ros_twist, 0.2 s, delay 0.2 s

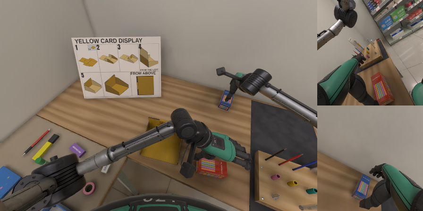R 547 -326 123, 20 0 -98, 86 -48 18, 85, tips 15 -3 124, 21 97 126, 4 97 125, -13 97 122, -28 98 106. L 235 -190 106, -3 -17 -99, 21 96 -17, 96, tips 15 36 107, 21 -129 107, 4 -125 111, -14 -122 110, -31 -117 92. Base. Head 0 49. Camera 94 0 575, 63 0 -78, 0 -100 0

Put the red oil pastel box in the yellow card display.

right_twist: {linear: {x: 0.000, y: 0.000, z: 0.000}, angular: {x: 0.00, y: 0.00, z: 0.00}}
right_gripper: {position: 0.085}
right_thumb: {thumb_x: 0.000, thumb_y: 0.000, thumb_z: 0.000}
right_index: {index_x: 0.000, index_y: 0.000, index_z: 0.000}
right_middle: {middle_x: 0.000, middle_y: 0.000, middle_z: 0.000}
right_ring: {ring_x: 0.000, ring_y: 0.000, ring_z: 0.000}
right_little: {little_x: 0.000, little_y: 0.000, little_z: 0.000}
left_twist: {linear: {x: 0.001, y: -0.016, z: -0.081}, angular: {x: 0.00, y: 0.00, z: 0.00}}
left_gripper: {position: 0.096}
left_thumb: {thumb_x: -0.002, thumb_y: -0.025, thumb_z: 0.026}
left_index: {index_x: 0.000, index_y: 0.021, index_z: 0.026}
left_middle: {middle_x: 0.000, middle_y: 0.033, middle_z: 0.029}
left_ring: {ring_x: 0.001, ring_y: 0.028, ring_z: 0.027}
left_little: {little_x: 0.005, little_y: 0.029, little_z: 0.023}
cmd_vel: {linear: {x: 0.000, y: 0.000}, angular: {z: 0.00}}
head: {pan: 0.00, tilt: 0.00}
